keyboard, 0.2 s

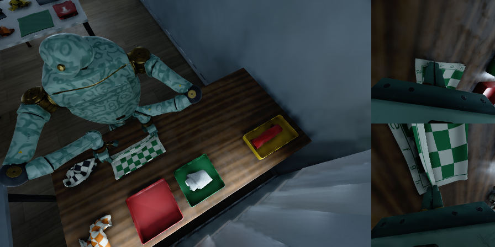R -443 974 214, 8 95 -30, 47 -30 -83, 3. L -190 976 375, 22 95 -22, 49 -31 -82, 2. Base. Camera 1005, 0 91 42, 100 0 0

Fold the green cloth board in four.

R> a2 f6 w2 L> a2 f6 w2 z2
